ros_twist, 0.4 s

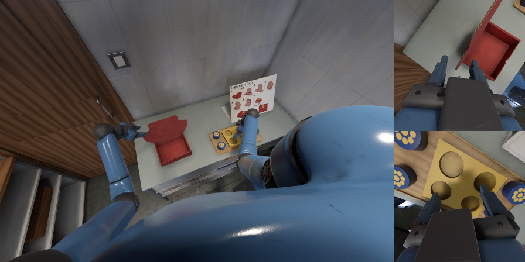R 472 -489 75, 11 8 -99, 61 -79 0, 88. L 600 135 245, 36 -47 -80, -88 -46 -13, 50. Base. Camera 97 -25 897, 50 -19 -84, -35 -94 0

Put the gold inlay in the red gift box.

right_twist: {linear: {x: 0.000, y: 0.000, z: 0.000}, angular: {x: 0.00, y: 0.00, z: 0.00}}
right_gripper: {position: 0.088}
left_twist: {linear: {x: 0.008, y: 0.000, z: 0.000}, angular: {x: 0.00, y: 0.00, z: 0.00}}
left_gripper: {position: 0.050}
cmd_vel: {linear: {x: 0.000, y: 0.000}, angular: {z: 0.000}}
